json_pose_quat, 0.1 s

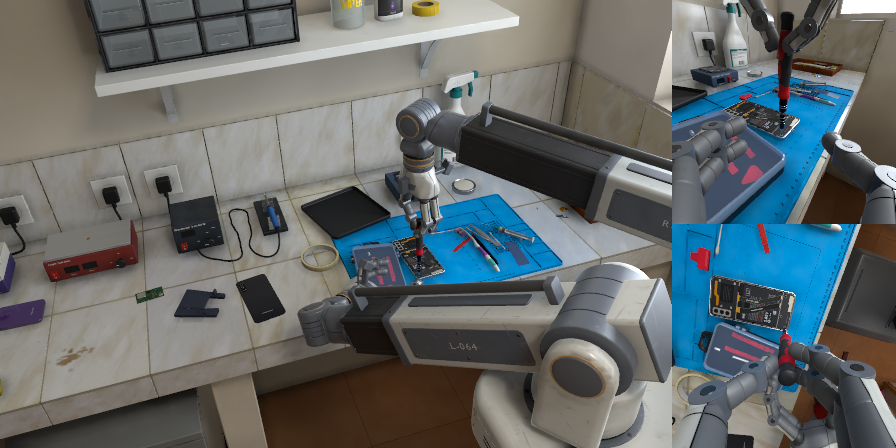R 574 185 146, 0 -1 -100, -95 -31 0, 6, tips 0 -13 145, 12 12 146, -12 9 146. L 530 244 65, 52 -83 -22, -85 -53 0, 69, tips 0 44 145, 12 -42 147, -12 -43 147. Camera -360 583 896, 79 -19 -59, -28 -96 -7
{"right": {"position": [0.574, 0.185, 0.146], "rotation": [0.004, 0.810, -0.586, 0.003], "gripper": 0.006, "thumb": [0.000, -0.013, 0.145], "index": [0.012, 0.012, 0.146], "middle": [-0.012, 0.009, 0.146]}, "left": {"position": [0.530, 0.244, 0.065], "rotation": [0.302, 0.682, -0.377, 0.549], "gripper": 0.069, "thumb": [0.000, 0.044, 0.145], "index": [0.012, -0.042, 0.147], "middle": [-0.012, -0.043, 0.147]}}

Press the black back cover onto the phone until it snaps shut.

{"right": {"position": [0.575, 0.184, 0.146], "gripper": 0.000, "thumb": [0.000, -0.005, 0.142], "index": [0.012, 0.004, 0.144], "middle": [-0.012, 0.005, 0.145]}, "left": {"position": [0.531, 0.244, 0.065], "gripper": 0.070, "index": [0.012, -0.043, 0.147]}}
